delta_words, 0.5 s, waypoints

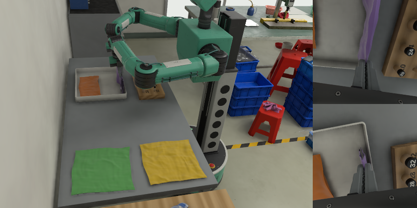R -208 804 1649, 11 99 4, 97 -12 22, 2. L -159 804 1448, 12 99 4, 97 -12 23, 2. Base. Camera 938, 4 57 82, 100 -6 0

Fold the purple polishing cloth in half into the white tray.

R left 29 down 26 near 6 tipaway 1 tipright 3 close 2 L left 28 down 25 near 7 tipaway 1 tipright 3 close 2 B500500500
